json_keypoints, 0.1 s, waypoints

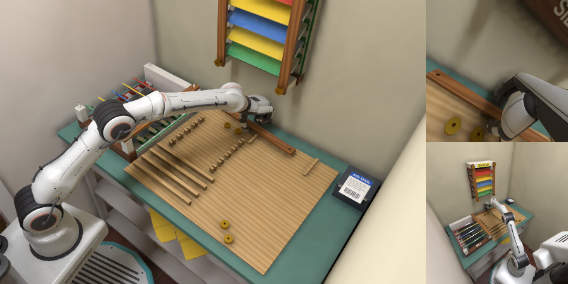R 791 -422 37, 11 -5 -99, 92 -37 12, 46, tips 21 33 177, 33 100 178, 9 100 178, -14 57 94, -30 56 84. Base. Camera -261 -710 1034, 64 28 -72, 42 -91 2
{"arm": {"points": [777.1, -415.9, 156.0, 760.2, -409.5, 32.8, 821.1, -434.3, 41.0], "thumb": [21.3, 32.8, 176.8], "index": [33.4, 100.4, 178.1], "middle": [8.8, 100.4, 178.1], "ring": [-13.7, 56.9, 93.5], "little": [-30.0, 55.8, 84.5]}, "base": [0.0, 0.0, 0.000]}

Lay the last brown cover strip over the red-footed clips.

{"arm": {"points": [776.9, -416.2, 155.5, 759.8, -409.8, 32.4, 821.0, -434.7, 40.6], "thumb": [21.4, 32.4, 176.8], "ring": [-13.8, 56.8, 93.4], "little": [-30.3, 55.9, 83.8]}, "base": [-0.5, -0.1, 0.000]}
